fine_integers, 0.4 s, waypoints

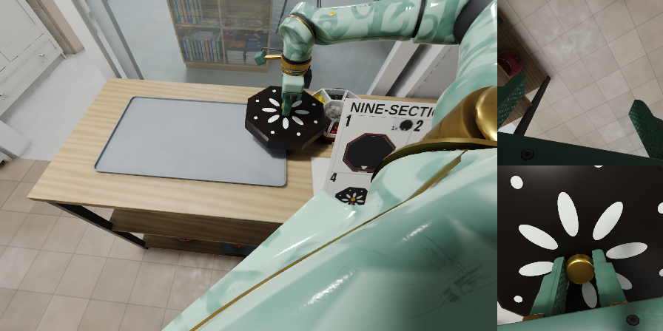R 426 -433 109, -1 1 -100, 70 -72 -1, 27. L 342 384 121, 0 0 -100, 0 100 0, 110. Base. Camera 138 -45 549, 40 -34 -85, -65 -76 0
42628,-43327,10890,-28977,-11793,4,2684,34210,38356,12068,-2,-31411,9,11000,0,0,0

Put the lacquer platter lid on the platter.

36200,-58257,10936,-29120,-11702,78,1589,34205,38390,12052,0,-31414,-3,11000,-7,-17,1
